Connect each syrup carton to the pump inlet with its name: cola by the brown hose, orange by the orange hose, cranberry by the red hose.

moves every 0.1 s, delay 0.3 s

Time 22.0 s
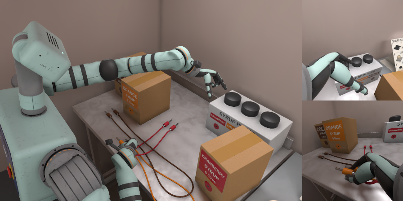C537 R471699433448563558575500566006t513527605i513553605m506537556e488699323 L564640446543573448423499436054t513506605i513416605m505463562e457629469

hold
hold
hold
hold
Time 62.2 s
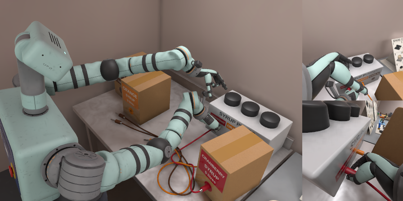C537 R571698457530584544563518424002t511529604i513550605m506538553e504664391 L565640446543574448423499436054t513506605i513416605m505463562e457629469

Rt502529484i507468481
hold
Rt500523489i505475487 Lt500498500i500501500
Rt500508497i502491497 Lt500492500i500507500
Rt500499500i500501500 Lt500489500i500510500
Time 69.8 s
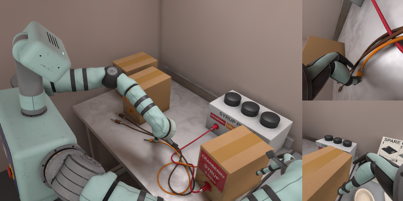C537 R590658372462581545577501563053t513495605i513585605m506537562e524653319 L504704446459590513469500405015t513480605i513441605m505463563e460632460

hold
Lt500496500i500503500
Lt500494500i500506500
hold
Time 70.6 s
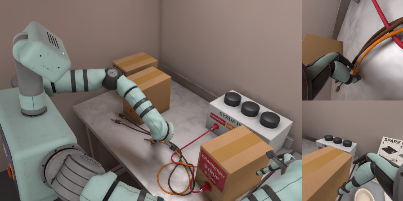C537 R590658372462581545577501563053t513495605i513585605m506537562e524653319 L503707446459590513469500405008t513475605i513446606m505463563e460634460

Lt501488496i502512496m500500497
Lt501487496i502512496
Li502512496m500500497
Lm500500497
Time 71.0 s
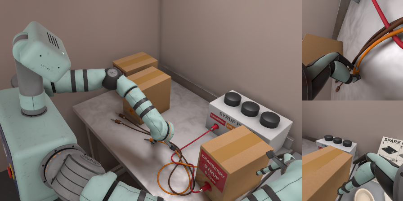C537 R590658372462581545577501563053t513495605i513585605m506537562e524653319 L503707446459590513469500405006t513474605i513448605m505463562e460634460

L499497500
Lm500500497
hold
L498498500
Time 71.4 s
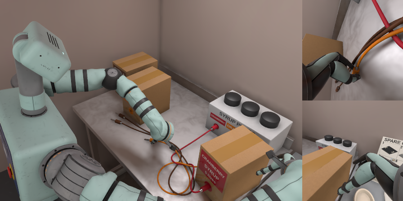C537 R590658372462581545577501563053t513495605i513585605m506537562e524653319 L503706446459590513469500405005t513473604i513448605m505463558e460634460

L498497500m500500498
hold
hold
Lm500499498
hold
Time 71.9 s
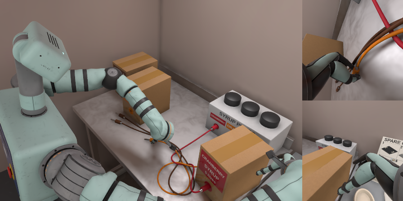C537 R590658372462581545577501563053t513495605i513585605m506537562e524653319 L503706446459590513469500405005t513473604i513448605m505463555e460634460

hold
hold
hold
L500499500
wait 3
L498494500
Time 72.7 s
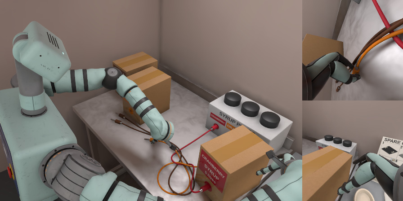C537 R590658372462581545577501563053t513495605i513585605m506537562e524653319 L503706446459590513469500405006t513473604i513448605m505462553e460634460

L498489500
L499483500
L499480500e500491502
L498480500
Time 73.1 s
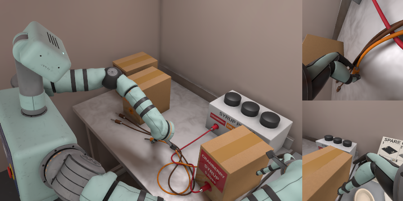C537 R590658372462581545577501563053t513495605i513585605m506537562e524653319 L503705446460590513469500405006t513473604i513448605m505462553e460633460

L498484501
L499489501
L498494500
hold
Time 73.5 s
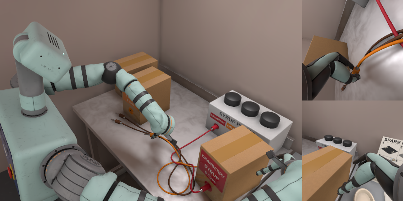C537 R590658372462581545577501563053t513495605i513585605m506537562e525653319 L503697446460591513469500405006t513474604i513448605m505462553e459628461

hold
hold
hold
L498497499497503501500
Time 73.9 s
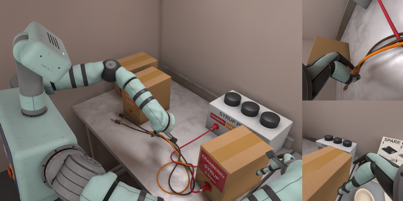C537 R590658372462581545577501563053t513495605i513585605m506537562e525653319 L503695446459590513469500405006t513474604i513448605m505462553e459626462

L496495497494506502500
L493495495491510504500
L491496493489512505500
L489497492489513506500
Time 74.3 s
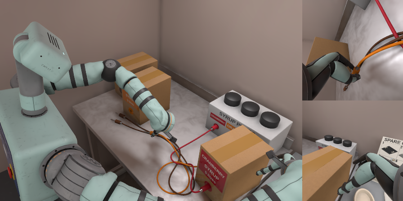C537 R590658372462581545577501563053t513495605i513585605m506537562e525653319 L503695446459590512466497406006t513474604i513448605m505462553e459626462

L489498492489513507500
L489499492489513507500e494514513
L488499492490514507500e493515513
L488499493490514507500e494514511
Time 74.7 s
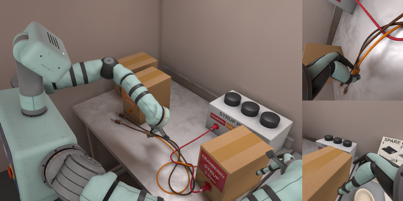C537 R590658372462581545577501563053t513495605i513585605m506537562e525653319 L499694442453588506450479416006t513474604i513448605m505462553e456627469

L488499495491514508500e494513509
L488499497492514508500
L488498498492514508500
L488498499492515508500
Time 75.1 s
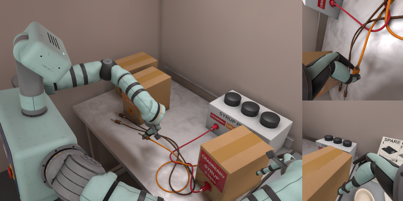C537 R590658372462581545577501563053t513495605i513585605m506537562e525653319 L494694439445583504437461432006t513473604i513448605m505462553e454632475

L488499501493515508500
L488499504494515508500
L488498505495515508500
L488498507496516508500e495511505
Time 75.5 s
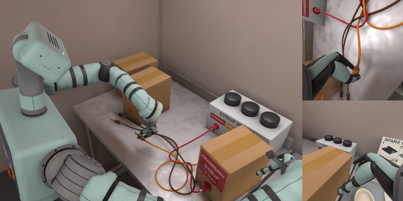C537 R590658372462581545577501563053t513495605i513585605m506537562e525653319 L489694438436577508430446453006t513473604i513448605m505462553e451636479

L489498510496516508500e494512506
L489498512497517508500e493509507
L489498514498517507500e493507507
L488498516499517506500e491507509
